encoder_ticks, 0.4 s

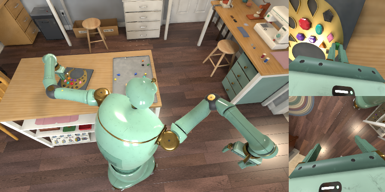R joints 129 13 62 108 15 132 3, 258 -566 193, 0 0 -100, 0 100 0, 110. L joints 104 124 -82 73 130 -115 15, 151 759 34, 2 1 -100, -46 89 0, 11. Torso joints 147. Base. Camera -139 -261 1009, 45 30 -84, 56 -83 0
3512,2192,2756,3280,2222,3546,2079,110,3236,3453,1112,2876,3524,741,2216,11,147,0,0,2048

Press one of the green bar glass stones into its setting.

3512,2192,2756,3280,2222,3546,2079,110,3236,3453,1112,2875,3524,742,2215,26,147,0,0,2048
